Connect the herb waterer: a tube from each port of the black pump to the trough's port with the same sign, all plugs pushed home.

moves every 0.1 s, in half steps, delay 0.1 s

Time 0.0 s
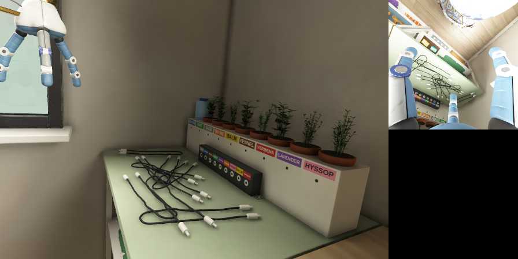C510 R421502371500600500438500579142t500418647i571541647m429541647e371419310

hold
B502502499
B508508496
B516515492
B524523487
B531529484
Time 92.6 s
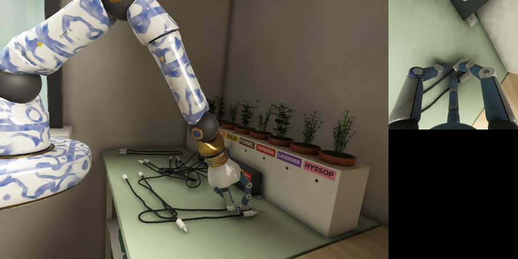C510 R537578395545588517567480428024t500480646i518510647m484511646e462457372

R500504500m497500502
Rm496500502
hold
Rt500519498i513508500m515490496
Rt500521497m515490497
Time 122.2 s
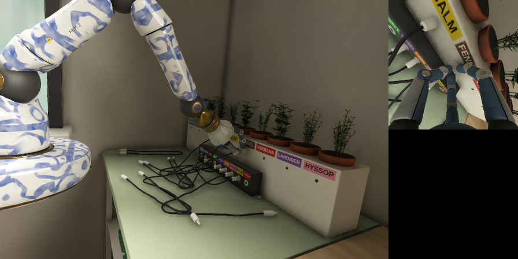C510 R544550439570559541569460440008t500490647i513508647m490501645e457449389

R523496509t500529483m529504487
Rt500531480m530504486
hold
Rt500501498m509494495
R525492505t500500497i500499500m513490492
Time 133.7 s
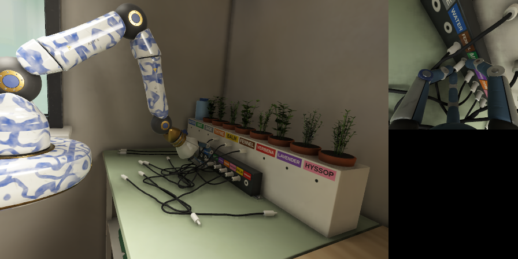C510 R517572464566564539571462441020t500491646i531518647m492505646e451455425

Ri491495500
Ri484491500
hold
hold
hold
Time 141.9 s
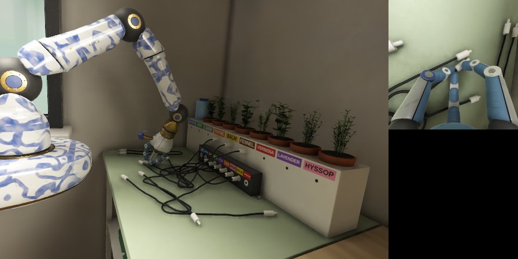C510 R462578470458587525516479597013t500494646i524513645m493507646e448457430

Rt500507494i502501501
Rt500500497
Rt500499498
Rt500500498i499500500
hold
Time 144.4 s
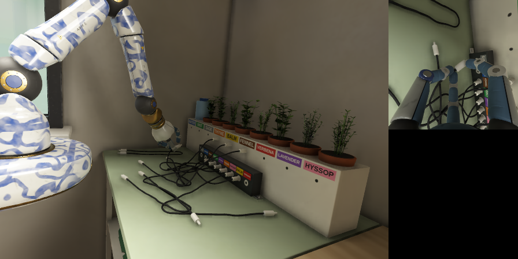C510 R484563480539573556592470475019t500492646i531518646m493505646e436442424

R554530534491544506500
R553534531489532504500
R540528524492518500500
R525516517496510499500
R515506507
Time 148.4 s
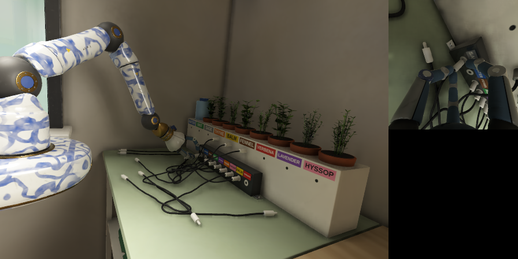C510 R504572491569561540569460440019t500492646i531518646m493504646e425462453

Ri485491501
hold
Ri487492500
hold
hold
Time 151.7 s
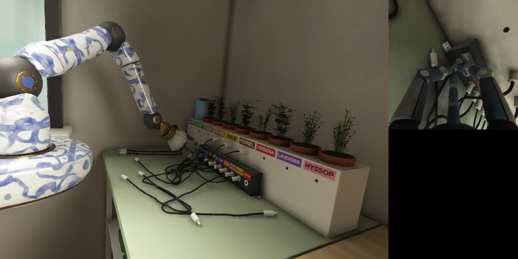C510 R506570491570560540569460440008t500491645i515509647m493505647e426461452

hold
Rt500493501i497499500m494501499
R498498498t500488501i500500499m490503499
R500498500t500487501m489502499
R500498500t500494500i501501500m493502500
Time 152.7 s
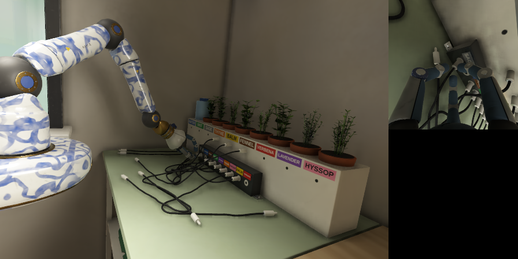C510 R504569491568561541571459443020t500482647i515509647m484509647e425459451

R475482503472470507500
R480488510468468506500
R483496513466468505500
R485504511467468501500
R490514508469472500500
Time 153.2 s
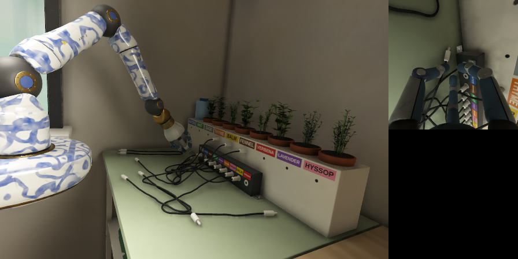C510 R498565492554575538584452477019t500483647i515509647m484509647e425451444

R493522507474478499500
R493520505482484498500
R495512503490490498500
R498506502496496499500
hold
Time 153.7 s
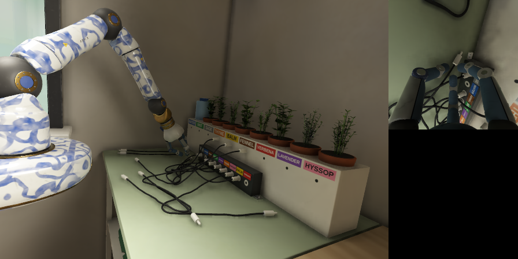C510 R495570493548582531586449503019t500483647i515509647m484509647e425453446

hold
R500498500500500500500
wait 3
R506506501
R513512505
R521520506
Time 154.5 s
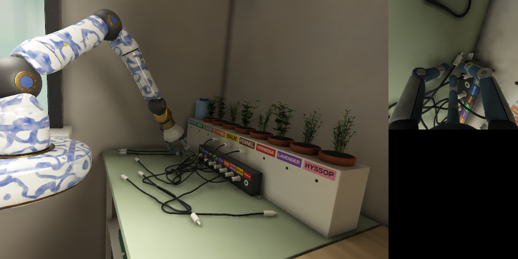C510 R495570493548582531586448504019t500483647i515509647m484509647e425454447

R524524505500498500500
R518520504
R512512500
R504508501
R502504500m500502501
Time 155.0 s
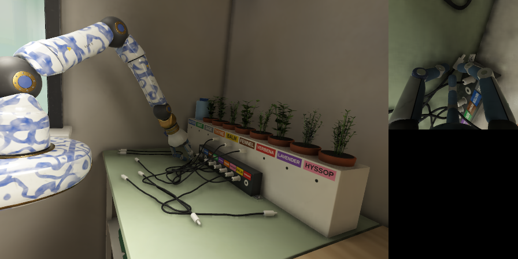C510 R500576494548582531586448505019t500483647i515509647m485507646e430459448

Rm500502501
Rt500499500m500503501
Rm499503501
Rt500503500i516509500m512494497
Rt500519497
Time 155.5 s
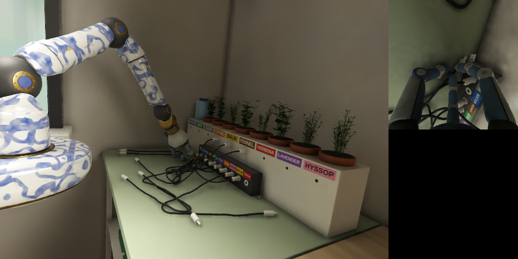C510 R501576494548582531585448505018t500483646i515509647m486508646e430459448

hold
hold
hold
hold
hold
hold
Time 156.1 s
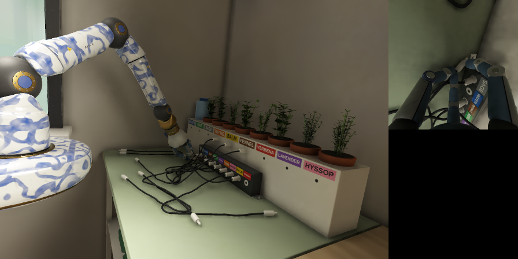C510 R501576494548582531586448505016t500496647i531518647m494505645e430459448

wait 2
R496494501t500485500i485491500m489504501
R491490504500500500500t500484500i487492500m485506501
R486484509498504498500m484507501
R485480513495510495500t500494500m488506501
R486478520493514494500m492505501
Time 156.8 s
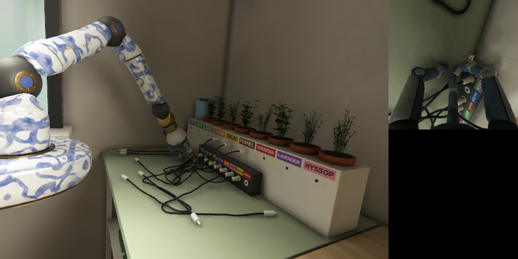C510 R498574496549582529585447503026t500481647i519511647m480510646e427458449

R491482525493514493500m501500501
R496486520495510493500m505498500
R498490512497508495500m506497500
hold
hold
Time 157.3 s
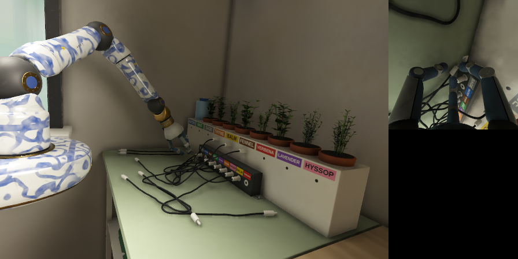C510 R497569500556580521582443498027t500479646i518510647m480511647e414461456

hold
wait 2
R498496491501498504500t500495500i504503500m496503500
R496492479505494507500
R499488463510490512500t500496500
R500488451513488515500i502501500m498501500
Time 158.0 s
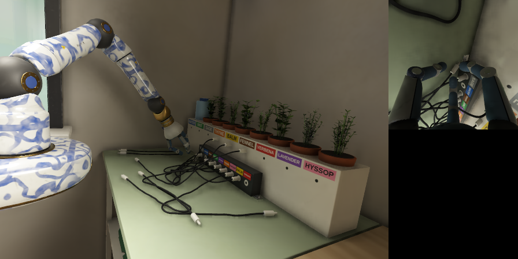C510 R496569498554581523584445498032t500476646i521512647m479512647e416458454

R507490446513486515500
R510498449512486513500
R511516464510490510500
R508532481508494510500
R504532493505498507500
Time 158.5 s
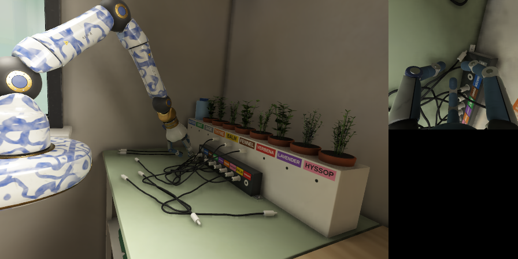C510 R497569486542584535589455502036t500474646i522513647m478513647e437449434

R503522496503500505500
R500510498
R500504498
hold
hold
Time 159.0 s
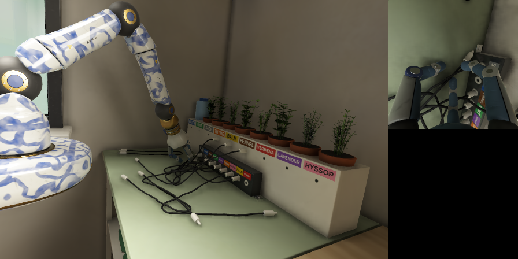C510 R498575485537584539591459502036t500474646i522513647m478513647e443452431

R493500503500496500500
R486502507500492500500
R481500512500488500500
R476500518500484502500
R475500521500482500500
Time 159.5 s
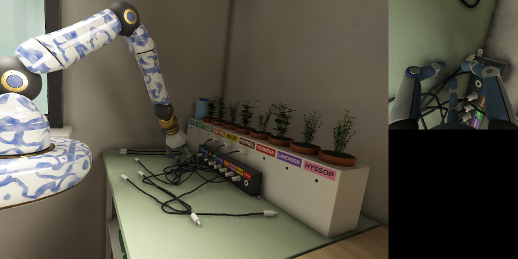C510 R495575486535584541591459507036t500474646i522513647m477513647e444452430

R477500524500482500500
R479498524500482500500
R483498525502482500500m503495499
R485498522502486500500m504493498
R489498514500490502500m506491497
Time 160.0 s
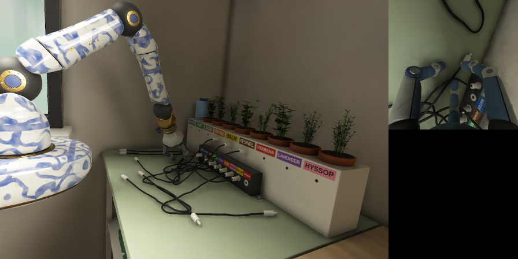C510 R490575492528585545589459521040t500474646i522513647m474519648e447453428

R499492504500494502500m508489497
R509484496501498504500m510487496
R509468496502498513500m511488496
R506454499500496518500m511490495
R504458501501496516500m511491495
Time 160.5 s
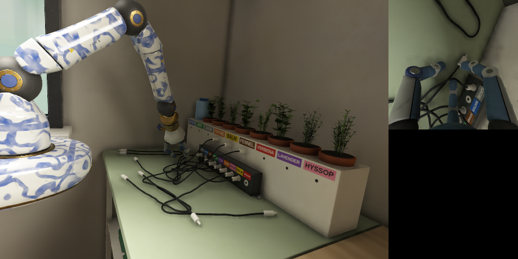C510 R490572494522586547589463527039t500474646i522513647m474514648e452453420

R500472502502496513500m511492495e531512447
R495484503m512492495
hold
Rm514491494
Rm510495496
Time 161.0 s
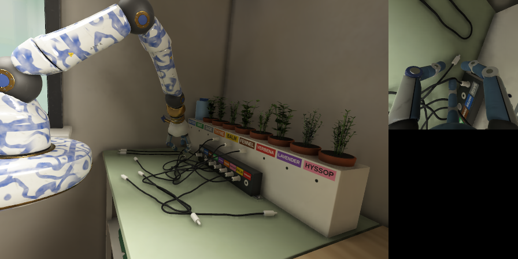C510 R491565494513587548591471529037t500474646i522513647m476512647e458455409

Rm497504502
Rm493507504
Rm493506503
hold
R502502500t500502500i497498500m502499500
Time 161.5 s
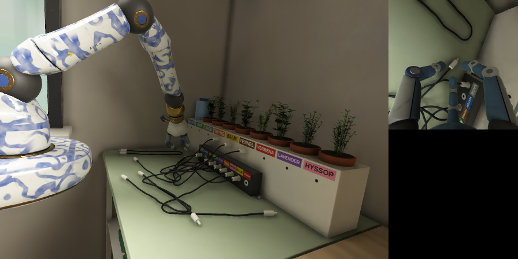C510 R490565494512587548591471529034t500474646i522513647m479512646e458455409

R501510504499506496500t500504499i494497498m505497498
R502520513496512491500t500518492i477487488m522487488
R505532524491522484500t500503500i498499500m501499500
R511538529489528482500t500511495i486492492m513492493
R513536527491522484500t500493504i510505505m491505506
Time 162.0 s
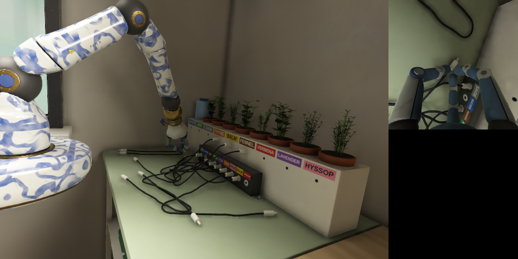C510 R491569495519587545592468524008t500485642i509506641m491505641e451453422

R517534518494512489500
R514528509497506493500m490506505
R507520506
Rm495500501
R502508500m497500501
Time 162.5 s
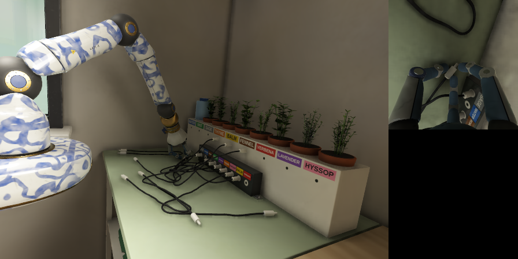C510 R495577501534587537590459514023t500482645i518510646m483511646e441459439

Rt500496502
Rt500495503
Rt500494503
Rt500504502i513508501m509495500
Rt500511503
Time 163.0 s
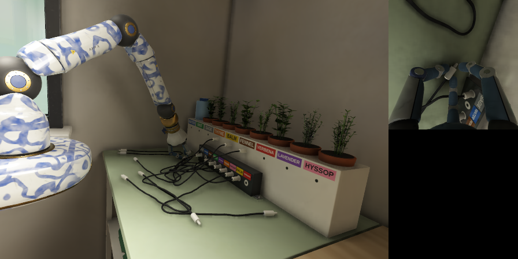C510 R495577501534587537590459514024t500483645i518510646m481511647e441459440

Rt500515502i510506500
Rt500512501m509493497
Rt500506500m513489495
Rt500498498
Rt500487498
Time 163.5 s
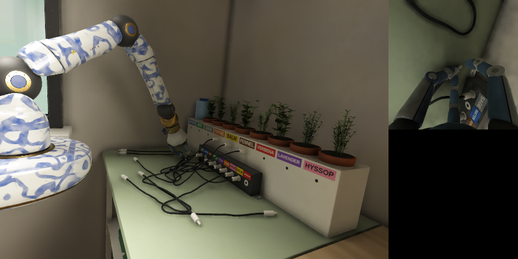C510 R495577501534586537590458513025t500495649i531518647m484513650e441459440

Rt500485498
Rt500485496
Rt500487497
Rt500493500m507493496
Rt500500504m504495497
